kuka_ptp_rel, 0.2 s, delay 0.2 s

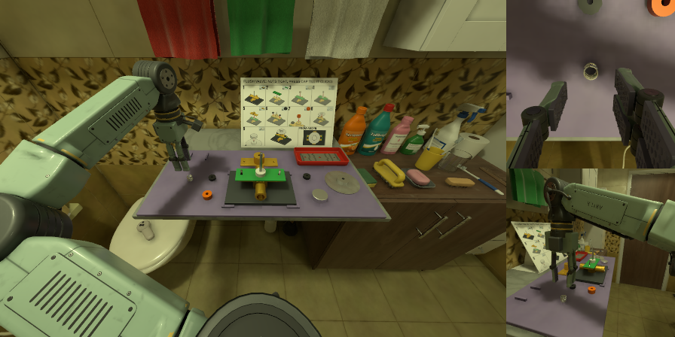R joints -79 107 73 90 72 106 70, 662 264 99, 0 -1 -100, -100 -6 0, 44. Torso joints 604. Base. Camera 241 6 438, 76 6 -65, 7 -100 0

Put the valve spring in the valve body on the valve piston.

PTP_REL {A1 0.04, A2 0.01, A3 0.02, A4 -0.11, A5 0.02, A6 0.01, A7 0.07}
